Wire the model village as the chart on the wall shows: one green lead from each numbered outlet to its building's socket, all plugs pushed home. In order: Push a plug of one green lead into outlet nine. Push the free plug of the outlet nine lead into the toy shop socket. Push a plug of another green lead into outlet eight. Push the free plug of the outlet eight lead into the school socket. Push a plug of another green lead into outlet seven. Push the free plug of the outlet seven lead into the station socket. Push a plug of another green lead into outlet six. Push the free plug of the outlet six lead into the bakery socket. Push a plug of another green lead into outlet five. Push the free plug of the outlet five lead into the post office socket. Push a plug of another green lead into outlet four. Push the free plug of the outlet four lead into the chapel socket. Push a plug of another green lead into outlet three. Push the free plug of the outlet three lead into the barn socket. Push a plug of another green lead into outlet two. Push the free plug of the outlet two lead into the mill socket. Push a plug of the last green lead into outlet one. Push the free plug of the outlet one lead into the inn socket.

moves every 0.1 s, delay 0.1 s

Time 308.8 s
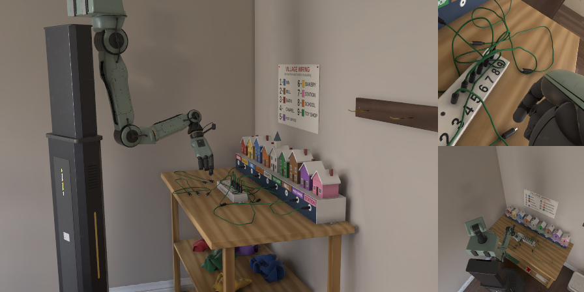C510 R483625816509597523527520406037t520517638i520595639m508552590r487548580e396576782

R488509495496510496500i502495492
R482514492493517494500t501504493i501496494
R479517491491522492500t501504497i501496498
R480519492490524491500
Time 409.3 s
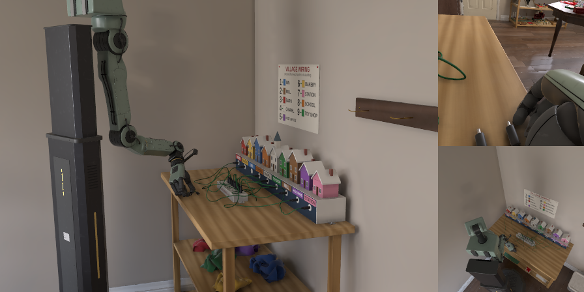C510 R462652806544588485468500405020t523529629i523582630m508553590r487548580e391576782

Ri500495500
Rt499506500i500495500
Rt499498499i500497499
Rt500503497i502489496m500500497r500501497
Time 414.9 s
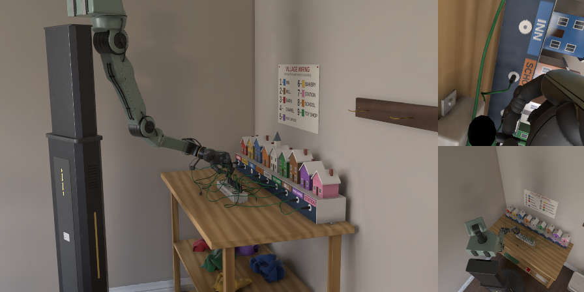C510 R508632834540543419591495542000t521541629i529564632m508555574r487553566e409569805

hold
hold
hold
hold
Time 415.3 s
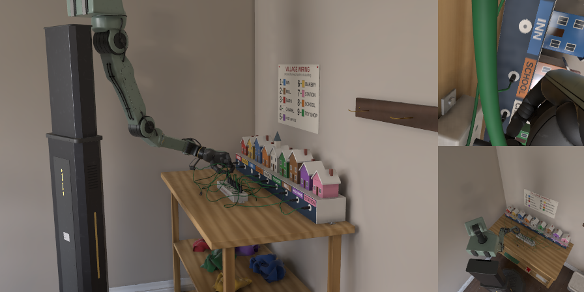C510 R508632834540543419591495542000t521541629i525565632m508555575r487552567e409569805

hold
R500501500
R500504501497500502500
R501507503495500503500
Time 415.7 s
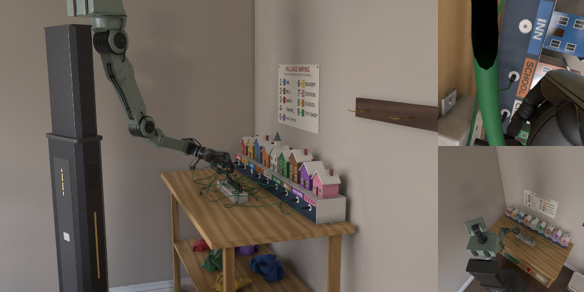C510 R508632834540542419591496542000t521541629i525565632m508555575r487552567e410569806

R501507503
R500507501499500501500
R499505500
R499504499
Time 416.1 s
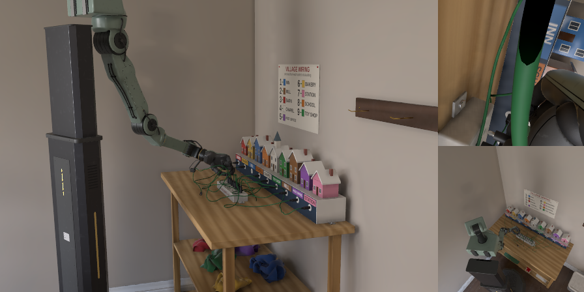C510 R508635835539540417591500542000t521541629i525565632m508555575r487552567e412567809

R500505499
R500505500
R499506500t503512495i503488493
R499507499t503514493i503486491
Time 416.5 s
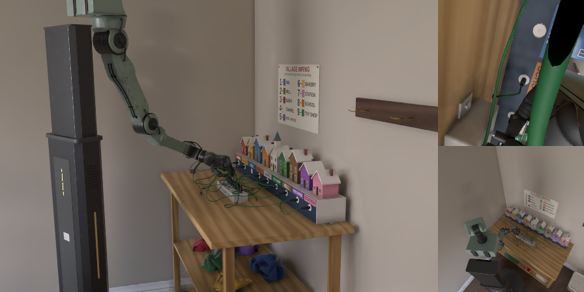C510 R508637835539540417591500542000t521542629i525565632m508555575r487552567e413566810

R499509499t503515492i502484489
R497511498t504517491i500482487
R497511498t505519490i502480486
R498511498t506520489i503478484
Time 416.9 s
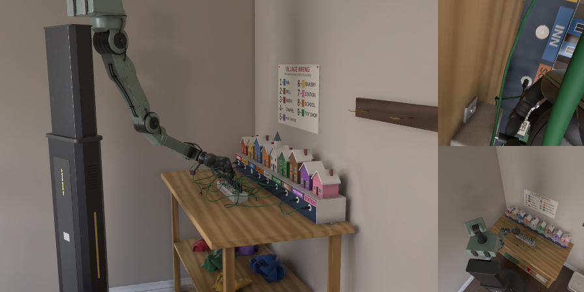C510 R508639835539540417591499542000t519543629i525566633m508555575r487552567e414565812

R499509498
hold
hold
hold
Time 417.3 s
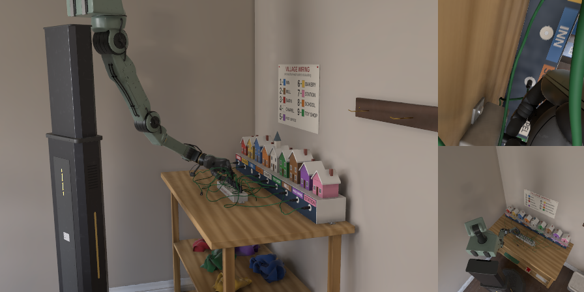C510 R507640835539540417591499542000t519543629i525565633m508555575r487552567e414565812

hold
hold
R499502499i504479485m500499501
R499501499t504512495i502489491m500498504r500499503
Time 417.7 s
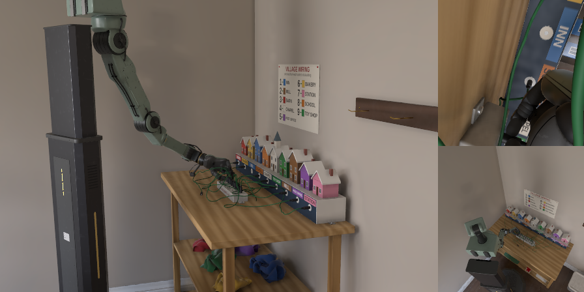C510 R507640835539540417591500542000t519543629i525565633m508554576r487552567e414565812

R499500499t503497498i499506497m500498509r500497508
Rt503489501i498517499m499501509r500499509
Rt502488499i498518499m499500508r500499507
Rt500488501m500500506r500499505
